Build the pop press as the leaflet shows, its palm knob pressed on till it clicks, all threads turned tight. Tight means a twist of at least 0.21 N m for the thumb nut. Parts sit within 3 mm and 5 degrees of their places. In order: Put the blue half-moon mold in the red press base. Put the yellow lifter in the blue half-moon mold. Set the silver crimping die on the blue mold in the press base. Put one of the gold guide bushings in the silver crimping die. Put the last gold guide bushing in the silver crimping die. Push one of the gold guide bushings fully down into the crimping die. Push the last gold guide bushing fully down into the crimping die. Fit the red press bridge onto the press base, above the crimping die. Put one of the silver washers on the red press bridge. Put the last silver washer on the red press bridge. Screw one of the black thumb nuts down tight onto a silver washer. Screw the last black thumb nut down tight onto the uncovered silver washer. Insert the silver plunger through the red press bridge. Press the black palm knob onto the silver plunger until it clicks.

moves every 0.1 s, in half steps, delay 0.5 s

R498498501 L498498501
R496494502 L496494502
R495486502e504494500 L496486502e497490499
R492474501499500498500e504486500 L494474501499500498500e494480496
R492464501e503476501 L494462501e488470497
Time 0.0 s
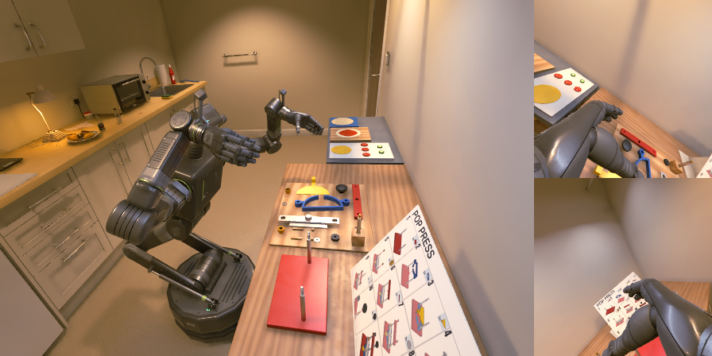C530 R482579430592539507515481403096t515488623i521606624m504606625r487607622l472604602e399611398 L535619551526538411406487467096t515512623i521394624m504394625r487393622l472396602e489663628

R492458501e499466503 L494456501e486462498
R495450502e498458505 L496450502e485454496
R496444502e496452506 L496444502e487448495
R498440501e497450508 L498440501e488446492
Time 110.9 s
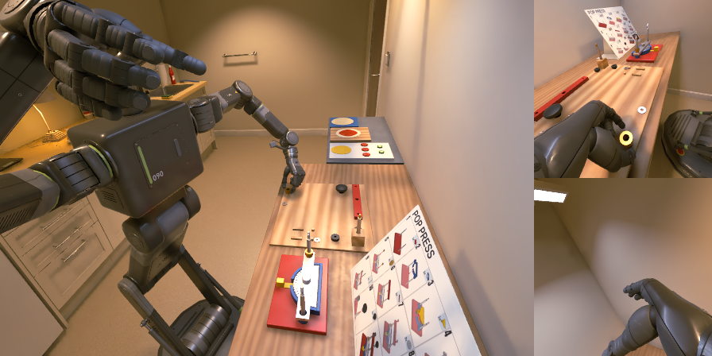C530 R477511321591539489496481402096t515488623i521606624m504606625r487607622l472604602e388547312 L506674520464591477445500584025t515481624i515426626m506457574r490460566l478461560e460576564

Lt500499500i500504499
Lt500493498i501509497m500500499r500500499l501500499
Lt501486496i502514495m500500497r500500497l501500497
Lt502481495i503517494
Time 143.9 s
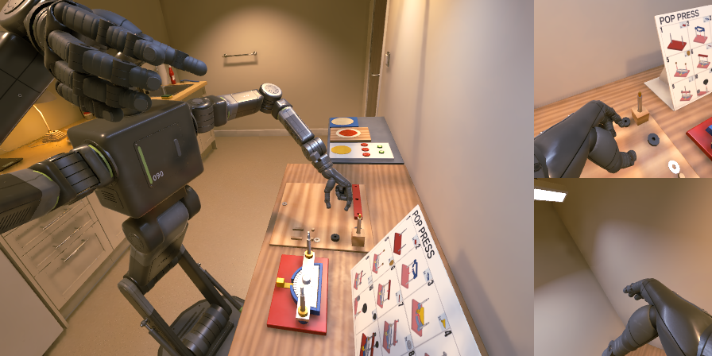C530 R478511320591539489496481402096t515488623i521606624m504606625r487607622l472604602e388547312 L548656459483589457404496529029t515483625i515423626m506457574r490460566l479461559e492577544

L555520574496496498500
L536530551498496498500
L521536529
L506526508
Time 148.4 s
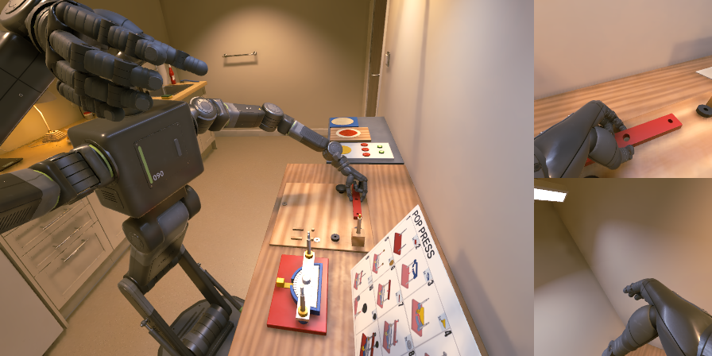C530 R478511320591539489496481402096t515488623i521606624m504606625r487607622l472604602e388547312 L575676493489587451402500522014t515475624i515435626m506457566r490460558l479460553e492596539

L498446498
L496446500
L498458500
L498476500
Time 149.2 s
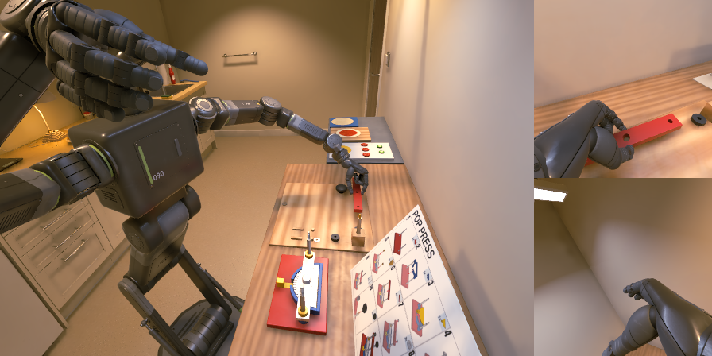C530 R478511320591539489496481402096t515488623i521606624m504606625r487607622l472604602e388547312 L575667493489587452402500522014t515474624i515435626m506455563r490458556l478458550e491590543

L489444484
L477424463
L462422442498500500500
L449428424
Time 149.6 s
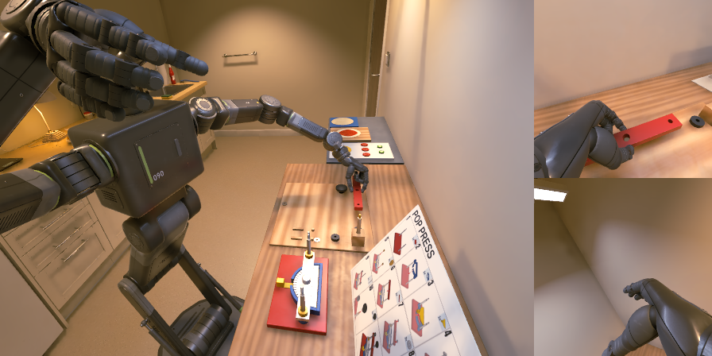C530 R478511320591539489496481402096t515488623i521606624m504606625r487607622l472604602e388547312 L575665493489587451402500522014t515474624i515435626m506455563r490458556l478458550e490589543

L443436416
L440446408
L440454406
L440462404
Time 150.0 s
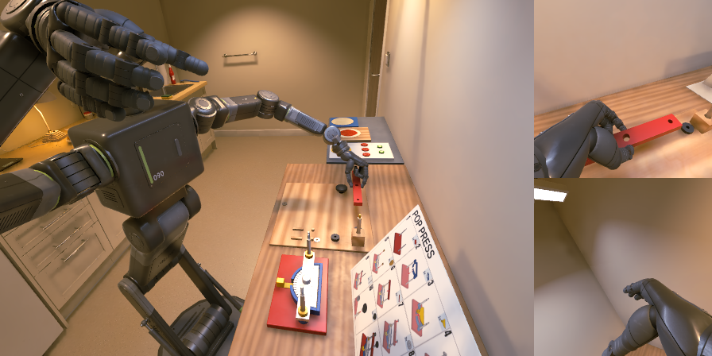C530 R478511320591539489496481402096t515488623i521606624m504606625r487607622l472604602e388547312 L572655488489587451402500522014t515474624i515435626m506455563r490458556l478458550e489584546

L438464401
L438470401
L436472401
L436476401
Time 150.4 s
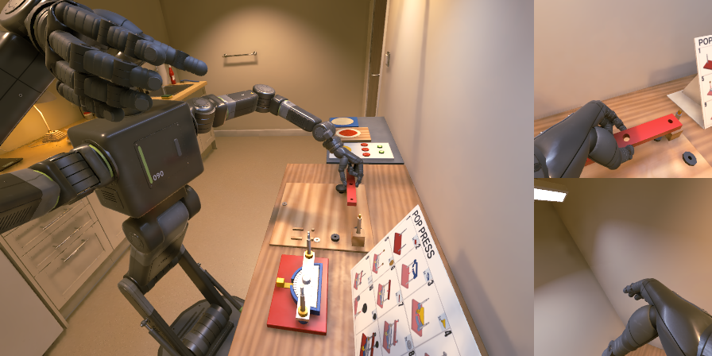C530 R478511320591539489496481402096t515488623i521606624m504606625r487607622l472604602e388547312 L561644472489586451402500522014t515474624i515435626m506455563r490458556l478458550e486578549

L436478401
L436480399e542522450
L438484401e544524442
L436486401e547524430
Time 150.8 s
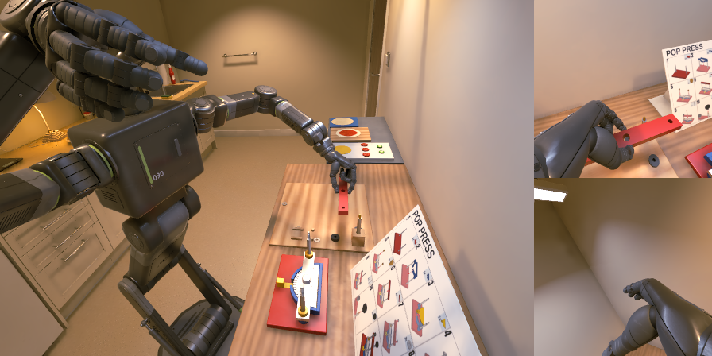C530 R478511320591539489496481402096t515488623i521606624m504606625r487607622l472604602e388547312 L549638452489586451402500522014t515474624i515435626m506455563r490458556l478458550e488579547

L436488401
L434490401498498500500
L436492401
L434496401e536532395
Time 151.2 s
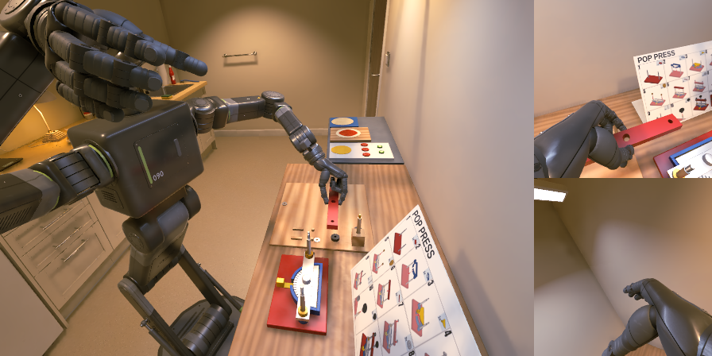C530 R478511320591539489496481402096t515488623i521606624m504606625r487607622l472604602e388547312 L537634433489586451402500522014t515474624i515435626m506455563r490458556l478458550e495583539

L438498403e530528393
L443506414e520526401
L453514432e509528418
L470524461e500524450
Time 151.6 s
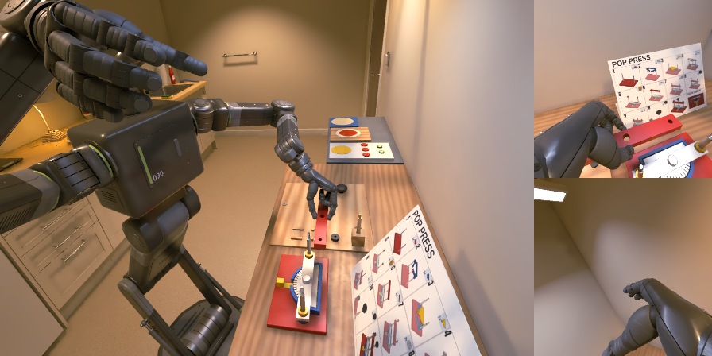C530 R478511320591539489496482402096t515488623i521606624m504606625r487607622l472604602e388547312 L525633413490586450402500521014t515474624i515435626m506455563r490458556l478458550e504589525

L485532483e497522478
L498524500
hold
hold
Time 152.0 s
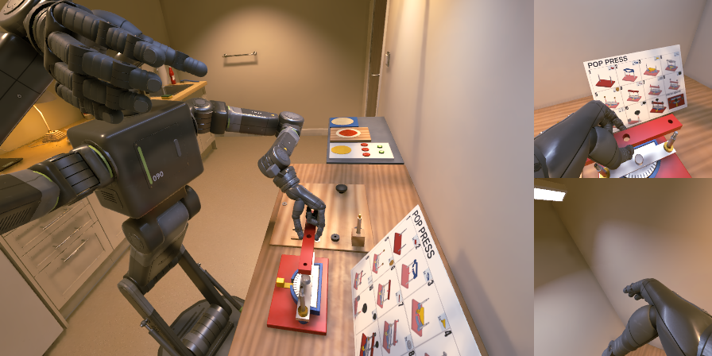C530 R478511320591539489496482402096t515488623i521606624m504606625r487607622l472604602e388547312 L513634395490586450402500521014t515474624i515435626m506455563r490458556l478458550e510596504

hold
hold
hold
hold
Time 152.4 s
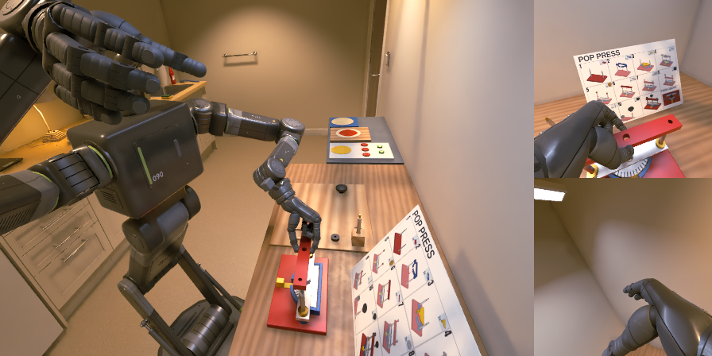C530 R477511320591539489496482402096t515488623i521606624m504606625r487607622l472604602e388547312 L510639391489586450402500521014t515474624i515435626m506455563r490458556l478458550e510600497

L500496506
hold
hold
hold
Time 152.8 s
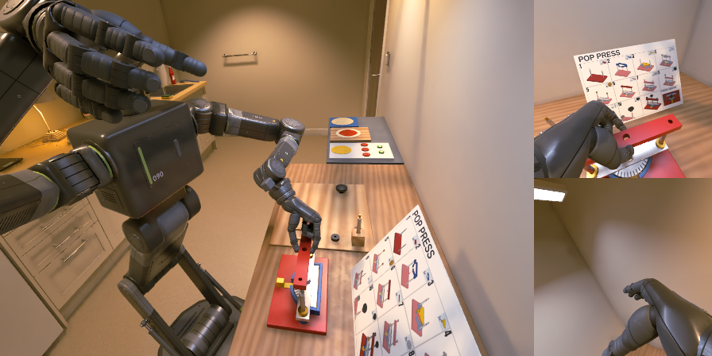C530 R478511320591539489496482402096t515488623i521606624m504606625r487607622l472604602e388547312 L511639391489586450402500521014t515474624i515435626m506455563r490458556l478458550e510600498

L500506500
L500514500500498502500
L500520500
L500514502
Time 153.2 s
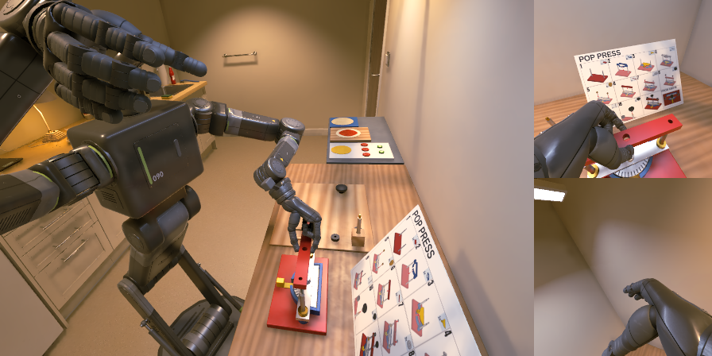C530 R478511320591539489496482402096t515488623i521606624m504606625r487607622l472604602e388547312 L511639391489586450402500521014t515474624i515435626m506455563r490458556l478458550e510600498

L498508502
hold
hold
hold
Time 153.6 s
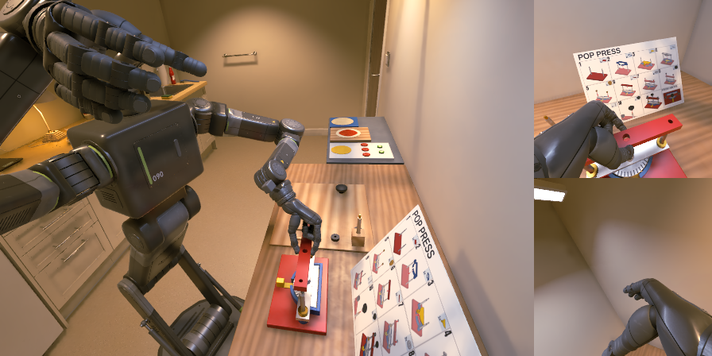C530 R478511320591539489496482402096t515488623i521606624m504606625r487607622l472604602e388547312 L511641391489586450402499520014t515474624i515435626m506455563r490458556l478458550e509601498

L498508502
L498520502498502500500
L498526504
L500520504
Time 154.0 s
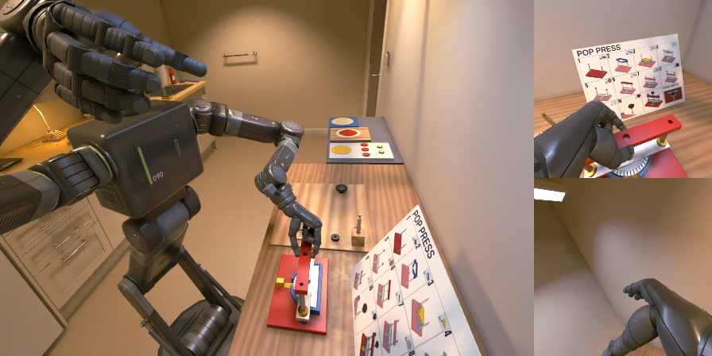C530 R478511320591539489496482402096t515488623i521606624m504606625r487607622l472604602e388547312 L511643391489586450402499520014t515474624i515435626m506455563r490458556l478458550e509602498

L500510504
hold
hold
hold
L498498502t501490498i502511497
